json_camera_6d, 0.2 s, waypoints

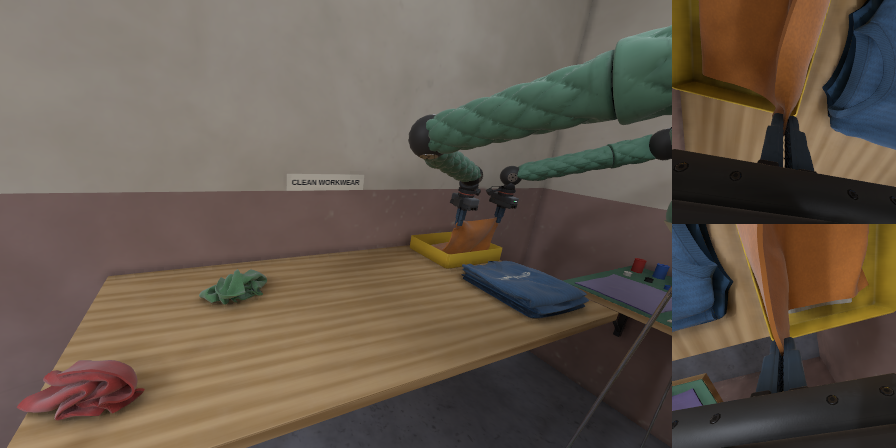R 754 -19 1401, -10 93 36, -39 -37 84, 3. L 534 -6 1304, -9 93 36, 39 37 -84, 4. Base. Camera 531, 7 -96 -28
{"right": {"position": [0.754, -0.019, 1.401], "rotation": [-0.914, 0.056, -0.401, -0.392, -0.368, 0.843], "gripper": 0.003}, "left": {"position": [0.534, -0.006, 1.304], "rotation": [0.915, -0.062, 0.399, 0.392, 0.366, -0.844], "gripper": 0.004}, "base": [0.000, 0.000, 0.000]}

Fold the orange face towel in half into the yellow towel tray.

{"right": {"position": [0.759, -0.019, 1.389], "rotation": [-0.914, 0.056, -0.401, -0.392, -0.367, 0.844], "gripper": 0.001}, "left": {"position": [0.540, -0.006, 1.292], "rotation": [0.914, -0.061, 0.400, 0.393, 0.368, -0.843], "gripper": 0.003}, "base": [0.000, 0.000, 0.000]}
